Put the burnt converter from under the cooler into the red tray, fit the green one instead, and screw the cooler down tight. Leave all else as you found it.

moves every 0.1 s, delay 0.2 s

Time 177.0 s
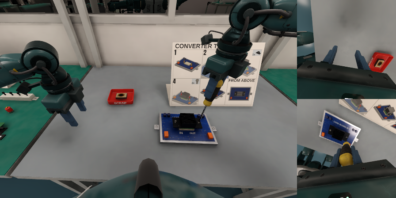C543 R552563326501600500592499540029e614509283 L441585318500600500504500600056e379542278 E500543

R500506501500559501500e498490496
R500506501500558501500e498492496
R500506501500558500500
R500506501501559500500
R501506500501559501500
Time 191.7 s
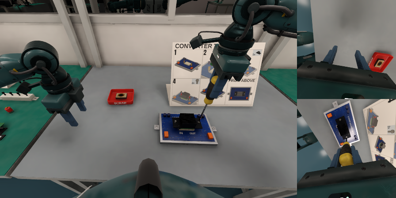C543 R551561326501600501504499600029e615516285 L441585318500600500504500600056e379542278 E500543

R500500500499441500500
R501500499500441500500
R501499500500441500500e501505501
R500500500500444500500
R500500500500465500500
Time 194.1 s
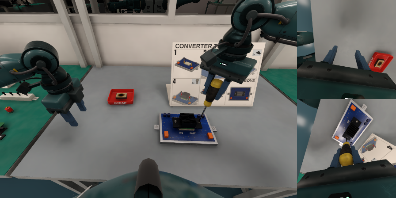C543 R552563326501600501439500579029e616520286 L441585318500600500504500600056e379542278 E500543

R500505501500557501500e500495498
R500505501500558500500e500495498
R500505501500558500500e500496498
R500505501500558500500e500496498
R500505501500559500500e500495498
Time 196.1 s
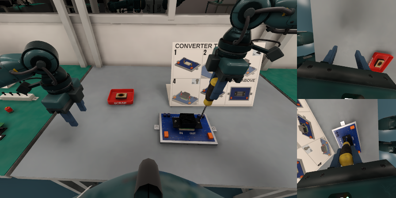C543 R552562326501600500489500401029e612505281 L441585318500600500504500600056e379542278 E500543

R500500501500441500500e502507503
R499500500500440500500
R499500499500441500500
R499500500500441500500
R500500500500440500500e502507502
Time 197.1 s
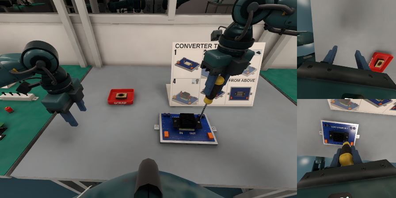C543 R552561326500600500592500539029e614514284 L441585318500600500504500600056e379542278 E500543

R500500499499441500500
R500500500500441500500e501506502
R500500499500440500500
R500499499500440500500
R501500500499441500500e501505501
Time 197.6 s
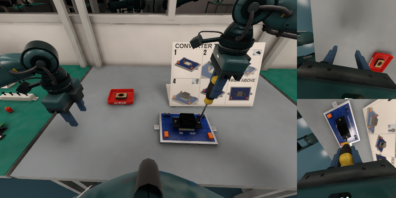C543 R552561326501600500507500600029e615517286 L441585318500600500504500600056e379542278 E500543

R501500500499441500500
R500500500499441500500
R500500500500441500500e501507502
R501500500500445500500
R501500499500465500500
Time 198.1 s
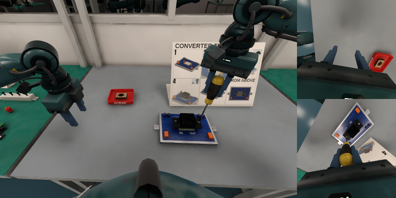C543 R552561325501600500414501551029e615521287 L441585318500600500504500600056e379542278 E500543

R500500500500487500500
hold
hold
hold
hold
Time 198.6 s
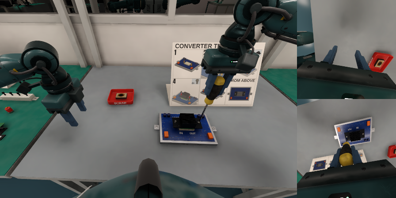C543 R552561325501600500400501500029e615523287 L441585318500600500504500600056e379542278 E500543

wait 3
R500505500
R500510500500503500500
R500510500500510500500
R499506499500518500500e501497498
R499505500500534500500
R499505500500549501500
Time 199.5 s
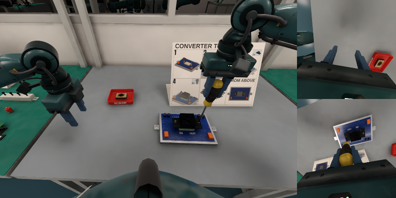C543 R552563325501600500401501510029e616524287 L441585318500600500504500600056e379542278 E500543

R500505500500556501500
R499505500500558501500e500495498
R499505501500558500500e500494498
R499505501500558500500e500495498
R500505501500558501500e500496498
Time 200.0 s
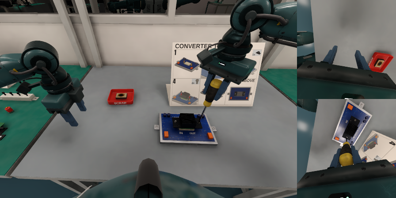C543 R552563326501600500457500591029e615520287 L441585318500600500504500600056e379542278 E500543

R500505501500558501500e501497498
R500505501500557501500e501495497
R499505501500557500500
R499505501500558500500
R500505501500558501500
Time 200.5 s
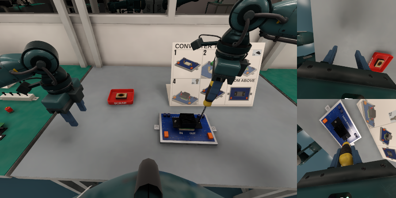C543 R552563326501600500549500587029e615517286 L441585318500600500504500600056e379542278 E500543

R500505501501558501500
R500505501501558501500e501494496
R500505501500558500500e500492496
R500505501500558501500e500494496
R500505501501558500500e500495497
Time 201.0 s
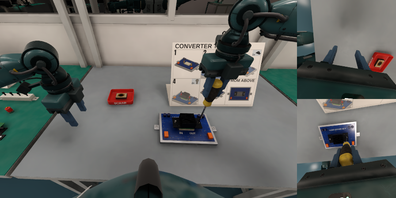C543 R552564326501600500600499499029e614514285 L441585318500600500504500600056e379543278 E500543

R500505501501558500500e500494497
R500505501501558500500e500494497
R500505501501557501500e499494497
R500505501501558501500e500494496
R500504500501555500500e500494496
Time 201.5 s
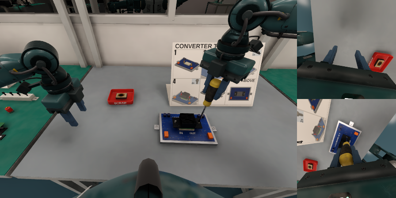C543 R552563326501600500538499408029e614509283 L441585318500600500504500600056e379542278 E500543

R500498501501534500500e500495497
R500491501500509501500
R500490501500478501500
R500495500500454500500
R500500500500443500500
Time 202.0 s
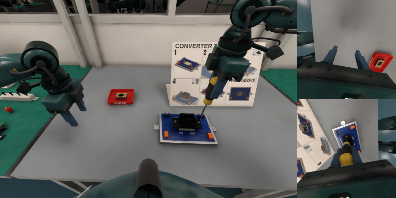C543 R552561326500600500493500400029e613507282 L441585318500600500504500600056e379542278 E500543

R500501500500441501500e502507502
R499500500500441501500
R499499500500440500500
R499500500500440500500
R499500500500441501500e501506502
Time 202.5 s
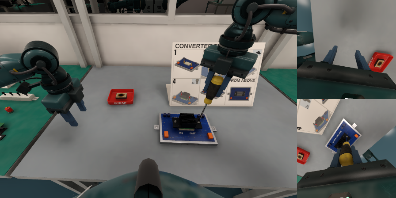C543 R552561326501600500589499454029e614512284 L441585318500600500504500600056e379542278 E500543

R500500499500441500500
R500500499500441500500
R500500499500441500500
R500500500500441501500e501506502
R499500499500441501500
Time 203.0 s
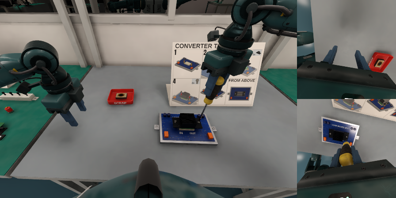C543 R552561326501600500581499559029e615516285 L441585318500600500504500600056e379542278 E500543

R500500499500440500500
R500500499500441500500
R500500500499441500500e500505502
R500500499499441500500
R501500499500440500500
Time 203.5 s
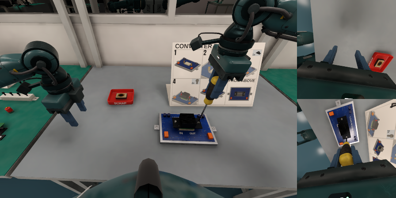C543 R551561326500600500485500599029e615519286 L441585318500600500504500600056e379542278 E500543

R501500500500440500500e501505501
R501500500500440500500
R500499500499440500500
R500500500499445500500
R500500500500465500500
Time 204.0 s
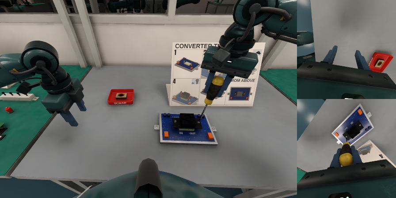C543 R552561325500600500409500541029e615522287 L441585318500600500504500600056e379542278 E500543

hold
R500500499500498500500
R500500500
hold
hold
hold
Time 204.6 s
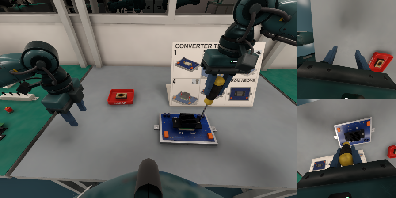C543 R552561325500600500400500500029e615524288 L441585318500600500504500600056e379542278 E500543

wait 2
R500505500500498500500
R500510499e502501498
R500510499500505500500
R500506500500517500500
R499505500500534500500
R500505500500549500500
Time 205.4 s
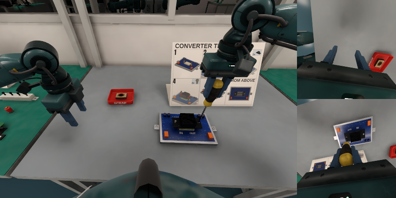C543 R552563325500600500400500505029e616524287 L441585318500600500504500600056e379542278 E500543

R500505500500557500500e500497499
R500505500500559500500e500494498
R499505501500558500500e500494498
R499505501500559500500e500496499
R500505501500559500500e501496498
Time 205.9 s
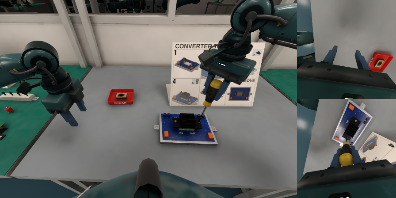C543 R552564326501600501444500583029e616522287 L441585318500600500504500600056e379542278 E500543

R500505501500559500500e501496498
R500505501500558500500e501497498
R500505501500558500500e500496498
R500505500500559500500e501495497
R500505501500559500500e502496497
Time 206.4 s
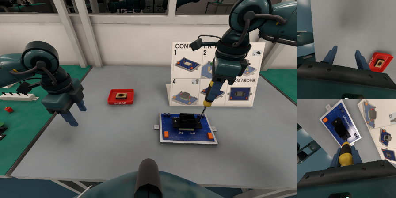C543 R552563326501600500555499583029e615518286 L441585318500600500504500600056e379542278 E500543

R500505501500558500500e501496498
R500505501500559500500e501497498
R500505501501559500500e501495497
R500505501501558501500e501495496
R501505501501559501500e501495496
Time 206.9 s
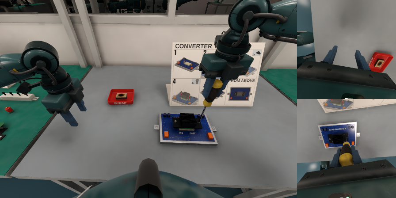C543 R552564326501600500600499501029e615516285 L441585318500600500504500600056e379542278 E500543

R501505501500559500500e501495497
R500505501500559500500e501495497
R500505501501558500500e500495497
R500505500501559500500e500494496
R500504501501555500500e501494496
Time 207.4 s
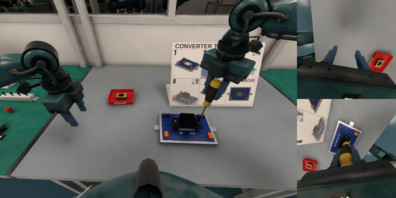C543 R552564326501600500539499408029e614511284 L441585318500600500504500600056e379542278 E500543

R500498501500535500500e500494497
R500491501500510500500
R500490501501480500500
R500495500501457500500
R500500500500447500500
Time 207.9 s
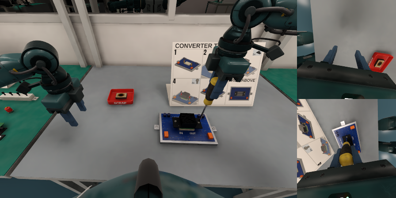C543 R552561326501600500501500400029e614509282 L441585318500600500504500600056e379542278 E500543

R499500500499446500500
R499499500499445500500e501505502
R499500500500445501500
R500500500500445501500
R500500500500445500500
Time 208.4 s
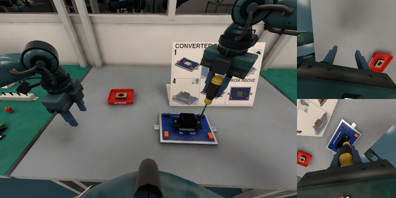C543 R552561326500600500585500447029e614513284 L441585318500600500504500600056e379542278 E500543

R499500500500445500500e501505502
R499500499500445500500
R500500499500444500500
R500500499500444500500
R500500499500445500500e500503501
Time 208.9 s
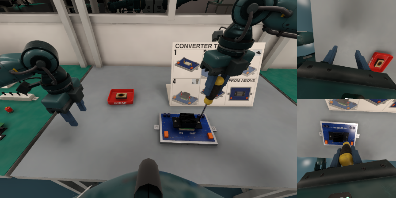C543 R552561326501600500594499535029e615516285 L441585318500600500504500600056e379542278 E500543

R500500499500446500500
R500499499499445500500
R500500500499448500500
R500500500500468500500
R500500500500489500500
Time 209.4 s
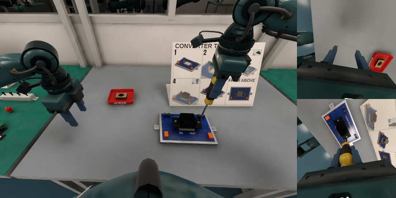C543 R552561326501600500519500598029e615519286 L441585318500600500504500600056e379542278 E500543

R500499500500498500500
hold
hold
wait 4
R500506500500495500500
R500511500500492500500
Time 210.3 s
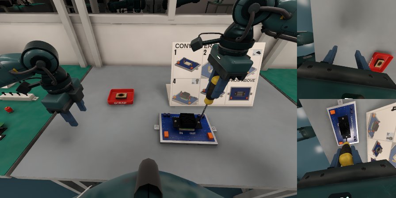C543 R552561326501600500500500600029e615520287 L441585318500600500504500600056e379542278 E500543

R500511500500501501500
R500506500500515500500
R500506500500531500500e501497498
R500506501500544500500e500495498
R500506501500550501500e500496498
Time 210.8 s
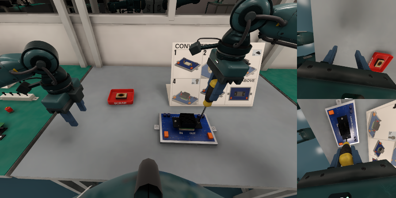C543 R552564326501600501517499599029e616521287 L441585318500600500504500600056e379542278 E500543

R500506501500551501500e500497498
R500506501500551501500e501498498
R500506501500551500500e501497498
R500506501500552500500e501497498
R501506501500553501500e500497498
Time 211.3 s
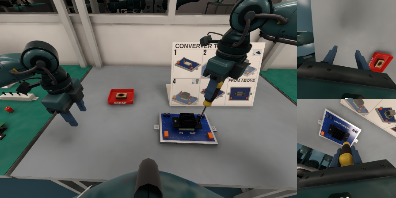C543 R552564326501600500588499547029e615518286 L441585318500600500504500600056e379542278 E500543

R501506501500553501500e501496497
R501506501500553501500
R500506501500552500500
R500506501500550500500
R501506501500533501500
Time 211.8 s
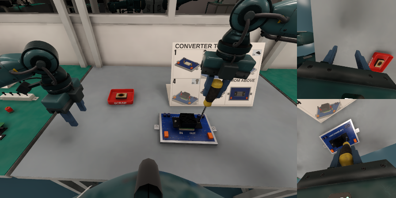C543 R552564326501600500594499466029e615516285 L441585318500600500504500600056e379542278 E500543

hold
hold
hold
R500506501500499500500
R500506501500496500500
hold
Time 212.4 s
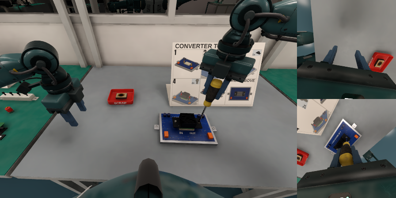C543 R552564326501600500576499435029e615515285 L441585318500600500504500600056e379542278 E500543

R500506500501498501500
hold
hold
R500499501500495501500
R500493501500487501500
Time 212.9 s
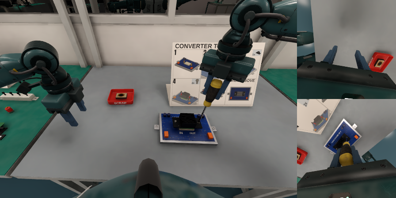C543 R552564326501600500579500439029e615515285 L441585318500600500504500600056e379542278 E500543

R500486501500470500500
R499482501500453500500e498496501
R498482500500445500500e497496502
R497483500500442500500e497498503
R493487500500442500500e494500506
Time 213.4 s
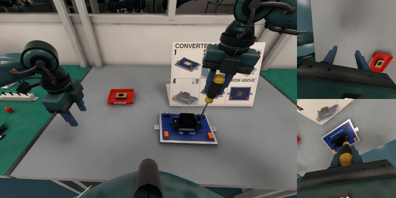C543 R552559326500600500597500477029e614514285 L441585318500600500504500600056e379542278 E500543

R488490500500443500500
R484494500500443500500
R483498500500443500500
R483500500500442500500
R483500500500442500500e489502511
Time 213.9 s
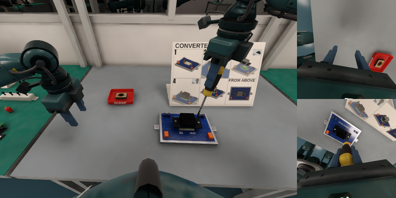C543 R547552326501600500567499574029e611514289 L441585318500600500504500600056e379542278 E500543

R483500499499443500500
R483499499499443500500
R483500500500442501500e487498509
R483500501500442501500e488494506
R483500500500443500500e487500509
